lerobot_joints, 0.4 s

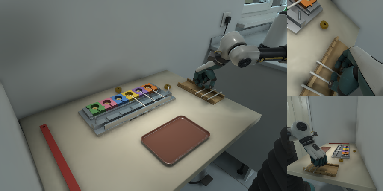R joints -22 37 116 11 -77 63, 307 -409 25, -13 14 -98, 69 -70 -20, 5, tips 17 32 106, 18 61 108, 6 43 74, -10 40 66, -21 39 60. Torso joints 426. Base. Camera 508 326 425, 8 -84 -53, -99 -10 2
{"j1.pos": -21.8, "j2.pos": 36.8, "j3.pos": 116.1, "j4.pos": 10.7, "j5.pos": -77.1, "j6.pos": 63.4, "grip.pos": 5, "thumb_x.pos": 17.5, "thumb_y.pos": 32.4, "thumb_z.pos": 106.1, "index_x.pos": 17.9, "index_y.pos": 61.2, "index_z.pos": 108.1, "middle_x.pos": 6.5, "middle_y.pos": 43.3, "middle_z.pos": 73.7, "ring_x.pos": -9.6, "ring_y.pos": 40.1, "ring_z.pos": 65.9, "little_x.pos": -21.2, "little_y.pos": 39.3, "little_z.pos": 59.6, "t1.pos": 425.8, "forward.pos": 0.0, "left.pos": 0.0, "turn_left.pos": 0.0}

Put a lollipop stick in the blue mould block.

{"j1.pos": -20.4, "j2.pos": 34.3, "j3.pos": 113.1, "j4.pos": 9.7, "j5.pos": -75.9, "j6.pos": 61.1, "grip.pos": 0, "thumb_x.pos": 17.5, "thumb_y.pos": 36.5, "thumb_z.pos": 106.1, "index_x.pos": 18.7, "index_y.pos": 52.8, "index_z.pos": 108.1, "middle_x.pos": 6.4, "middle_y.pos": 43.7, "middle_z.pos": 73.1, "ring_x.pos": -9.6, "ring_y.pos": 39.6, "ring_z.pos": 65.2, "little_x.pos": -21.0, "little_y.pos": 39.3, "little_z.pos": 59.4, "t1.pos": 425.8, "forward.pos": 0.1, "left.pos": 0.0, "turn_left.pos": 0.0}
